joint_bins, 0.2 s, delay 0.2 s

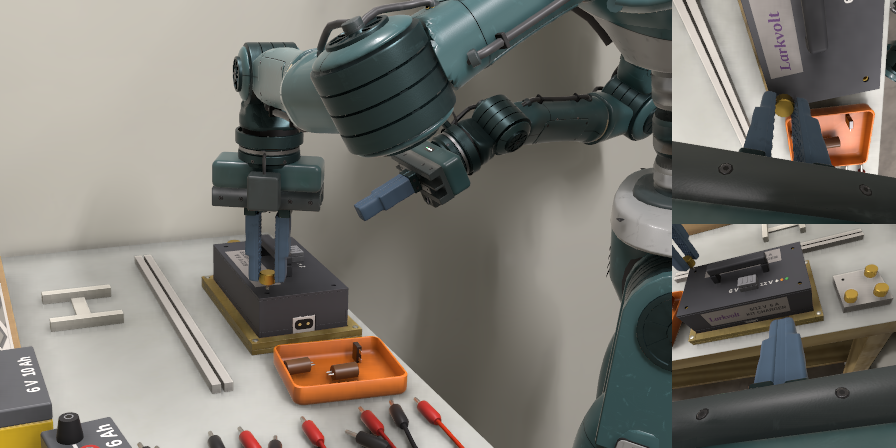R joints 7 30 -60 118 -9 -37 33, 362 27 99, 63 62 -46, 70 -71 1, 0. L joints 45 55 -67 111 -118 84 160, 391 248 87, 1 0 -100, -95 -31 -1, 16. Torso joints 509. Base. Camera -40 1138 451, 35 -89 -30, -93 -38 3

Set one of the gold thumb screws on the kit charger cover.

128 128 128 128 128 128 128 0 127 128 128 127 127 127 128 22 128 128 128 128
